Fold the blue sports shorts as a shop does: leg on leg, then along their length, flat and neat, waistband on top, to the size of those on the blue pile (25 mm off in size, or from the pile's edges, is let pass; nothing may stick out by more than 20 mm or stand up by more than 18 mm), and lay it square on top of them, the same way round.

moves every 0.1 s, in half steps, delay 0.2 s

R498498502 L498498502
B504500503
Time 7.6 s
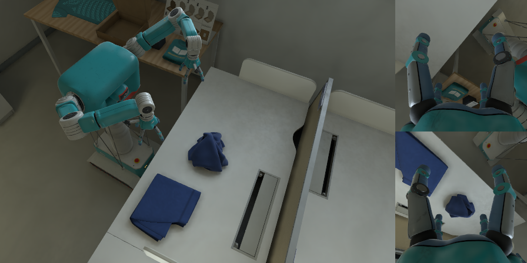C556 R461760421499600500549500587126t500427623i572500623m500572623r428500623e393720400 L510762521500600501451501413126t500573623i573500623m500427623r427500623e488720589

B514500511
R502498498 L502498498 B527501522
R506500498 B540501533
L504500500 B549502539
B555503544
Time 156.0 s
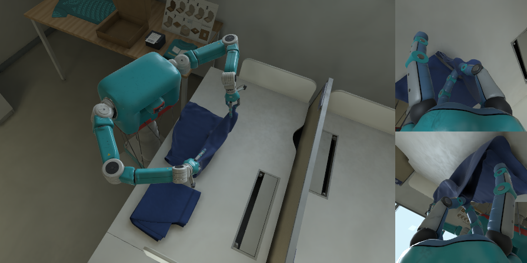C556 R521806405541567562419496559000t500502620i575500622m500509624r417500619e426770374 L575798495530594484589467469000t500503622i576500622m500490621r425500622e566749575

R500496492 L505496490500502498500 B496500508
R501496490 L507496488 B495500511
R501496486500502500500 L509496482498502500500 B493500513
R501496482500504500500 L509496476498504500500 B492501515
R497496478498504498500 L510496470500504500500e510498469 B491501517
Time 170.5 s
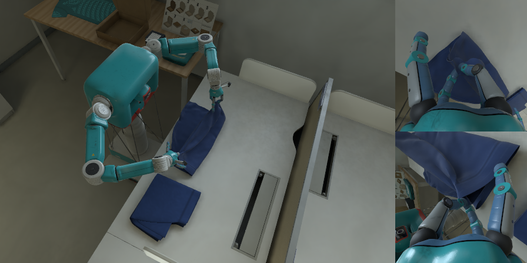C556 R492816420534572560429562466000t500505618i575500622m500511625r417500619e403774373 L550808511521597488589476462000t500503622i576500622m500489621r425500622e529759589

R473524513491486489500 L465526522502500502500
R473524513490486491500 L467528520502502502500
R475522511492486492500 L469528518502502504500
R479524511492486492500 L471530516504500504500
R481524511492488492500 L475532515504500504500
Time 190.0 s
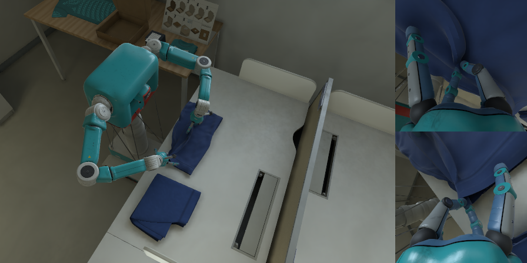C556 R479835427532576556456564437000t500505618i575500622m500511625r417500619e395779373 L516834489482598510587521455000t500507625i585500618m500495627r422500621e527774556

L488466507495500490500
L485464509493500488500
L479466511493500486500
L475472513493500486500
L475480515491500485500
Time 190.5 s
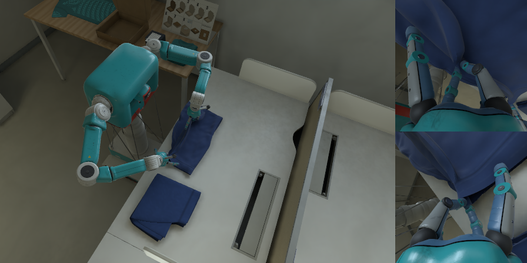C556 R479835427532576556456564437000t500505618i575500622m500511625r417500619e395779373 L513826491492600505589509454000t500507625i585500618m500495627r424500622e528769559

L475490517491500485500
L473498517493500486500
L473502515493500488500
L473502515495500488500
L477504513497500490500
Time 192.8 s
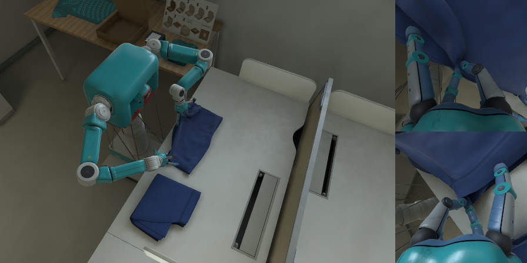C556 R478837427531577556458564436000t500505618i575500622m500511625r417500619e395780374 L499831498520597489586477455000t500507625i585500618m500495627r425500622e529770563

R496504500 L492524506496500494500
R496504502m500456453 L492522504496500494500
R496504502 L494518504496500494500
R496502500500498500500 L496514504
R498500500 L498510502498500498500
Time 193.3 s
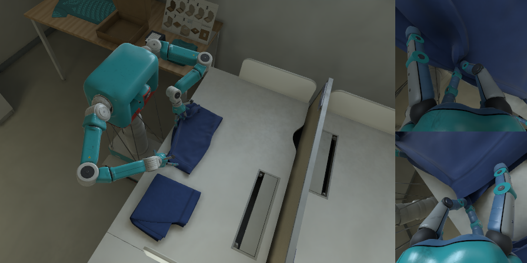C556 R477839427531577556459564435000t500506617i575500622m500511625r417500619e394781374 L498838499526595485585470456000t500507625i585500618m500495627r425500622e529774562

hold
R498498500 L498500502500500498500
hold
hold
Rt500520481m500457454 Lt500466469m500551446
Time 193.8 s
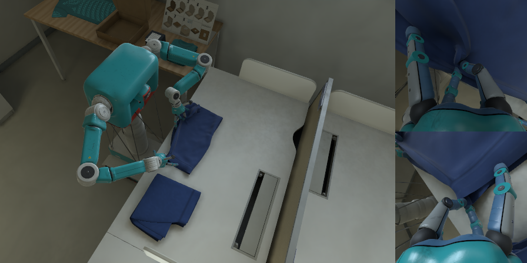C556 R477839427531577556460564435000t500506617i575500622m500511625r417500619e394781374 L497840499527595485584469456000t500507625i585500618m500495627r425500622e529776562

Rt500512489i505500497m500464468r496500497 Lt500475479i503500498m500541464r495500497
Rt500494500i512500493m500484488r493500495 Lt500496493i507500494m500519484r488500494
Rt500480505i518500488m500502497r488500491 Lt500512498m500492495r485500491
Rt500479506i516500489m500505498 Lt500514499m500478498r487500491
Rt500479506m500506499r493500494 Lt500515501m500477496
Rt500492502i505500496m500505501r497500497 Lt500507501i505500496m500485500r495500496
Rt500499501m500502501r497500497 Lt500501500m500496500r495500496
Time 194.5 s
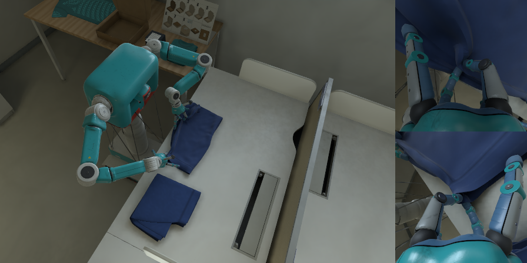C556 R477839427531577556459564435013t500487622i593500611m500513622r407500611e394781374 L498840499528595485584468456019t500519623i588500615m500486623r411500615e529776562

Rt500503500 Lt500498499i508500494r494500494
Rt500505498i499500500m500493497r499500499 Lt500490496i505500496m500513495r497500497
Rt500510495i495500504m500485493r504500503 Lt500483492i500500499m500523488r501500500
Rt500510495i495500504m500485492r505500504 Lt500484492i495500504m500522487r503500503
Rt500497502i502500499m500506503r499500499 Lt500493498i495500504m500510496r504500503
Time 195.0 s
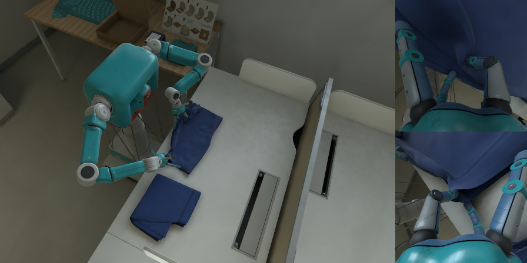C556 R477839427531577556459564435014t500486622i595500609m500513622r404500609e394781374 L498840499528595485584468456020t500517621i594500610m500484620r408500612e529776562

Rt500493504i504500497 Lt500501502i495500504m500498503r503500502
Rt500493503m500512505 Lt500503503i494500504m500495505r503500502
Rt500497501m500505502 Lt500502502i494500504r503500502
Lt500500502m500497503
R496496498 L498492502t500500502i498500501m500498503r501500500
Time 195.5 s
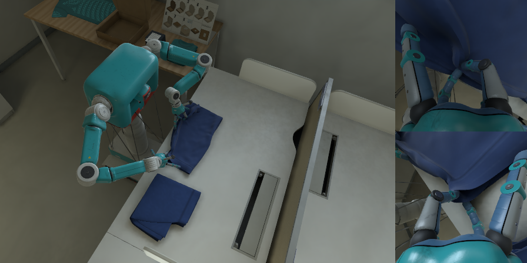C556 R477839427531577556459564435016t500485623i596500609m500514623r405500609e394781374 L498840499528595485584468456003t500510619i587500616m500493617r414500616e529776562

R493492490 L494484504i501500499m500498502r498500499
R487488479m500499500 L488474505i503500498r497500498e502480496
R483482473 L486466507t500510501i511500492m500490502r489500491
R482476473498502500500 L492460508502498502500t500511501i511500492m500489502
R489482483 L496472506i509500493r491500492
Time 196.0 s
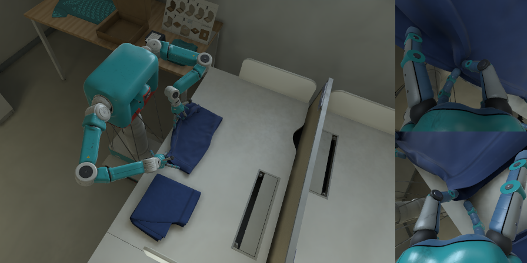C556 R475837424531577556459564435019t500484623i596500608m500516624r404500609e391778373 L496836500528595484584468456009t500511622i585500617m500489621r412500616e529772562

R496492496500502502500 L498488502r493500494
hold
R500496502500500500500 Lr497500497
R498496502
Lr499500499
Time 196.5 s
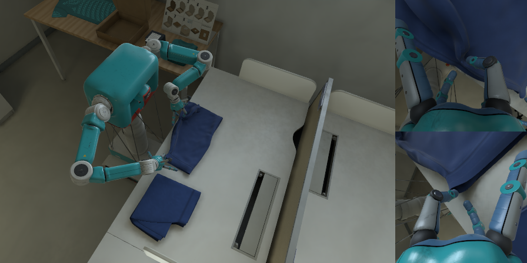C556 R474835421531577555458563435018t500484623i596500608m500515623r404500609e389776373 L495831501527595485585470457030t500522623i596500609m500479623r404500609e529770562

Lt500503500m500497500r497500497
R498492500498502502500 L502490504500498502500r497500497
R496484498496504506500 L505482510502498504500r497500497
R492474498496506508500 L511472515502496506500
R490468495493506510500 L517464519504494508500
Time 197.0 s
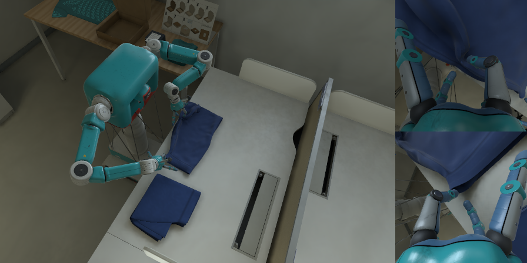C556 R473834420531578554457562435018t500484623i596500608m500515623r404500609e389775373 L496830501526596486586471458035t500524623i596500609m500476623r406500610e529769563

R490464495491508512500 L521462523503492510500
R490462497489510513500 L523464525503490512500
R492464502491512514500 L525474525503492512500
R494466502491514514500 L527486524503494510500
R494470502493518514500 L529494524504496508500
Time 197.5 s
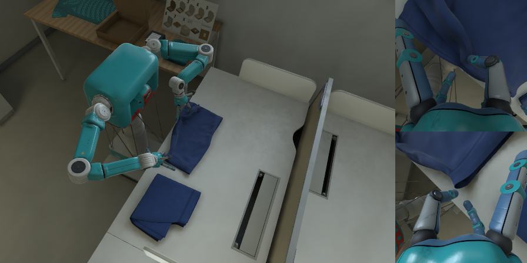C556 R471825419526585546445552434018t500484623i596500608m500515623r404500609e389768373 L501822507518598490591480463036t500525623i596500609m500476623r406500611e530764575

R494472504495520514500 L529498526506498508500
R496472506495522514500 L527498526504498508500
R496472506493522514500 L529496524504498506500
R496474506493522514500 L531496524504498506500
R498476504495522514500 L531498524504498506500
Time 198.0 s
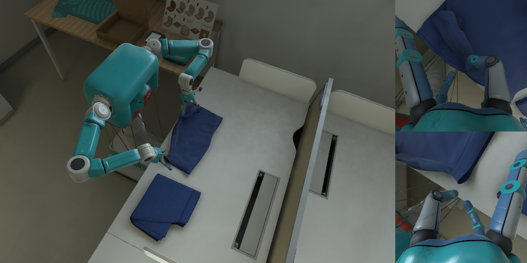C556 R470819420523590537430541442018t500484623i596500608m500515623r404500609e391764373 L508821513510599494593488465036t500525623i596500609m500476623r406500611e530763583

R498478506495522514500 L533498524504500506500
R498480506495522514500 L533498522504500506500
R498484506495520514500 L531498520504498506500
R498486506495518512500 L527496520504498506500
R500490504496514508500 L523496515504498504500
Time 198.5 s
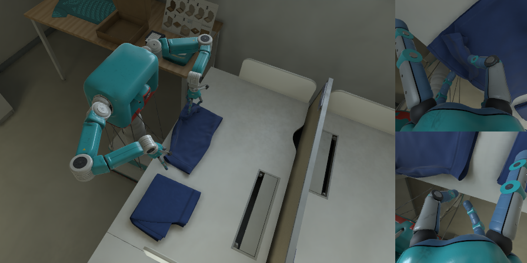C556 R469813421516595527413527459018t500484623i596500608m500515623r404500609e397761373 L518821520503600498594496466036t500525623i596500609m500476623r406500611e529763593

R500492504498510506500 L515496511
R498494502498506504500 L508498506500500502500
R498496502
R498498502500500500500
hold
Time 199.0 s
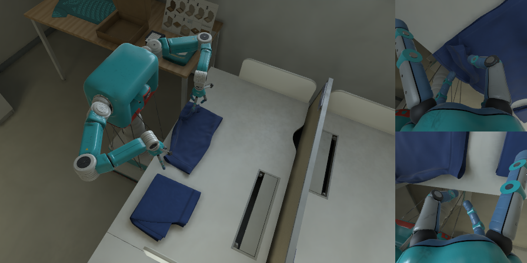C556 R469811421513597522408520467018t500484623i596500608m500515623r404500609e400760373 L522821524500600500594500467036t500525623i596500609m500476623r406500611e528763596

hold
hold
L498500500500504498500t500507500m500493500
L498506502500508498500e500498500
L500512504500514500500
L500514504500520500500
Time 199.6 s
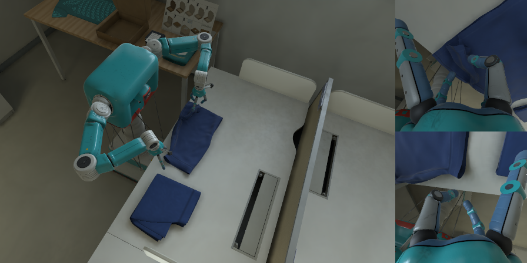C556 R469811422513597522408520467018t500484623i596500608m500515623r404500609e400761373 L522822523500600500594500465042t500528623i596500609m500473623r406500611e528763596

L500518504500522500500
L498522504500524500500
L498522502500524500500
L500522502500524498500
L500524502500518498500
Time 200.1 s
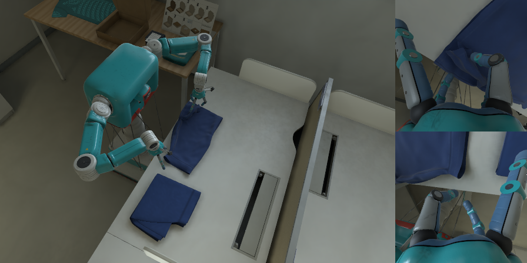C556 R469811422513597522408520467018t500484623i596500608m500515623r404500609e400761373 L522827524500600500585500447050t500532623i596500609m500469623r406500610e528766596

L498524502500512500500
L498522500500506500500
L500522500
L500522502
L500520502
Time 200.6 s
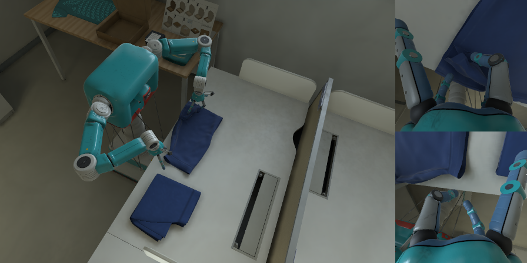C556 R469811422513597522408520467018t500484623i596500608m500515623r404500609e400761373 L522834524500600500577500437050t500532623i596500609m500469623r406500610e528770596

L498516500
L498510500
hold
hold
hold
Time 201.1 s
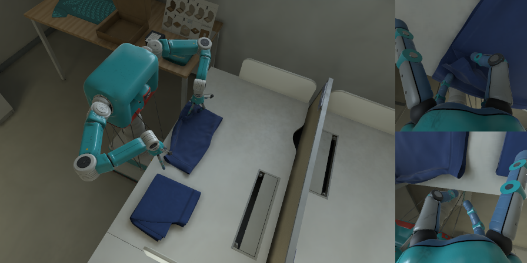C556 R469811421513597522408520467018t500484623i596500608m500515623r404500609e400761373 L522839525500600500577500437050t500532623i596500609m500469623r406500610e528772595

Lt500496500m500505500r498500498
hold
Lt500496500m500505500
Lt500496500m500505500
Lt500496500m500505500
Lt500496500m500505500
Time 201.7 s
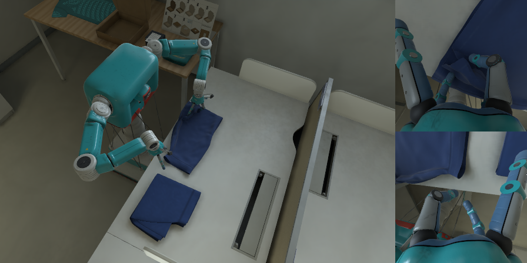C556 R469811422513597522408520467018t500484623i596500608m500515623r404500609e400761373 L522839524500600500577500437039t500527623i596500609m500474623r407500611e528772595

Lt500496501m500505500
Lt500496501m500505500
Lt500495500m500505500
Lt500494500m500506500
Lt500494500m500506500
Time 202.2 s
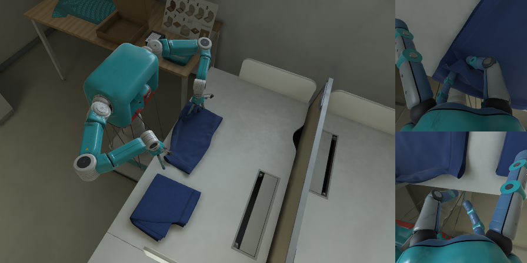C556 R469811422513597522408520467018t500484623i596500608m500515623r404500609e400761373 L522839524500600500577500437026t500520624i596500609m500481623r407500611e528772595

Lt500495500m500506500
Lt500494500m500506500
Lt500494500m500506500
Lt500494499m500506499
Lt500494499m500507499
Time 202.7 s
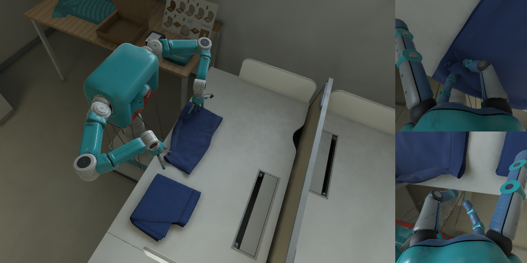C556 R469811422513597522408520467018t500484623i596500608m500515623r404500609e400761373 L522839525500600500577500437009t500511624i596500609m500489624r407500611e528772595

Lt500495500m500506500
Lt500495500m500507501
Lt500494500m500508501
Lt500493499m500509499
Lt500494498
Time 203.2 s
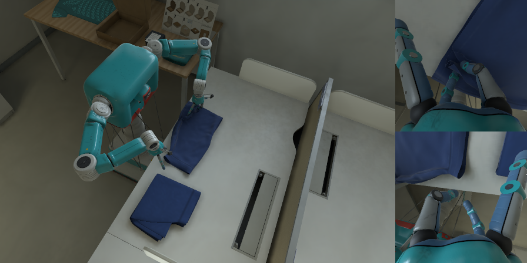C556 R469811422513597522408520467018t500484623i596500608m500515623r404500609e400761373 L522839525500600500577500437000t500506625i596500609m500493627r407500611e528772595

Lt500482489i499500501m500530483r499500499
Lt500471477i496500503m500546463r501500501
Lt500464466i494500505m500553444r504500503
L498500502t500464467i495500504r505500504
Li495500504r505500504
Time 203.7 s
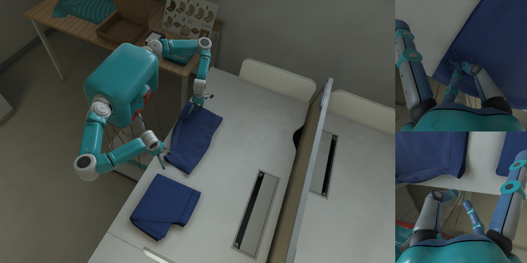C556 R469811421513597522408520467018t500484623i596500608m500515623r404500609e400761373 L523839524501600499577499437000t500506625i592500612m500495627r408500613e528772595

Li495500504m500551445r505500504
Lt500465469i494500504
hold
Lt500468471m500553444
Li497500502
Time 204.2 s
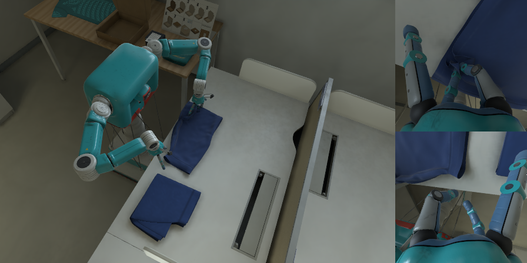C556 R469811421513597522408520467018t500484623i596500608m500515623r404500609e400761373 L523839524501600500577500437000t500503623i585500617m500494628r414500617e528772596

Li496500502
hold
L500494500
L500488502i497500501
L498482502498498498500i497500501
L498476504i497500501
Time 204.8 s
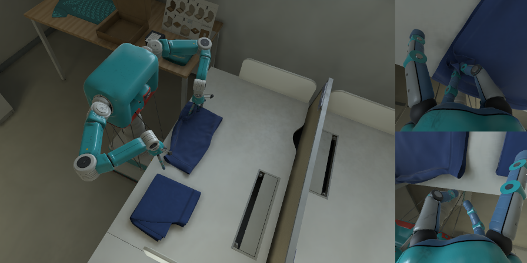C556 R469811422513597522408520467018t500484623i596500608m500515623r404500609e400761373 L522839525500600500578500437000t500503623i580500620m500494628r415500617e528772596

L498474506498498498500i497500501
L496474506498496496500
L496474508498496496500
L496476508498496498500
L491482512496494496500
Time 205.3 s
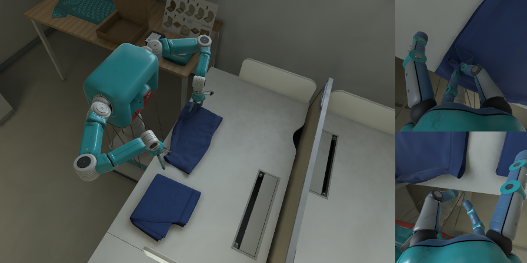C556 R469811422513597522408520467018t500484623i596500608m500515623r404500609e400761373 L522833526503600498579496439000t500503623i575500622m500494628r415500617e528768598

L487486515494494492500
L483490517494492492500
L481492519494490492500e493488520
L481496517494492492500
L483502515494494492500
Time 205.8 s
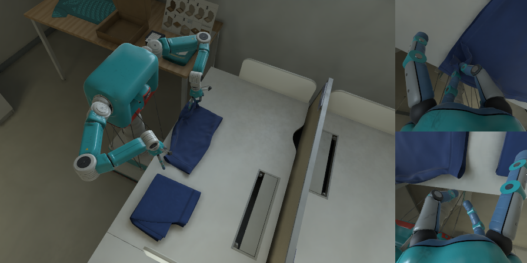C556 R469811422513597522408520467018t500484623i596500608m500515623r404500609e400761373 L520830529509600495582490444000t500503623i575500622m500494628r415500617e526766602

L483510513494494494500
L485514511496494494500
L490514507496496496500
L492512506496496496500
L494508504
